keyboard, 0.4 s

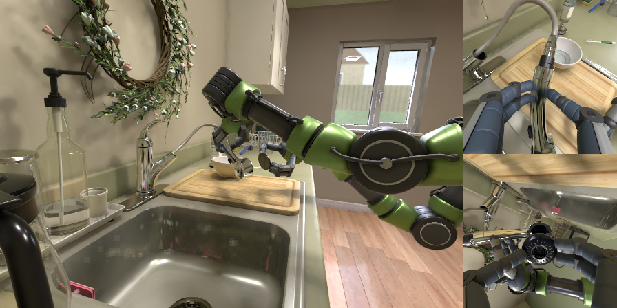R 106 151 697, -83 20 -52, 55 48 -69, 39, tips 0 -28 128, 12 29 131, -12 29 131. L -7 113 728, -24 70 67, 94 -1 35, 20, tips 0 19 144, 12 -18 146, -12 -19 146. Camera 468, 1 18 98, 100 -4 0

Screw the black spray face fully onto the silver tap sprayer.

R> a31 f9 s18 k1 x15 L> x15
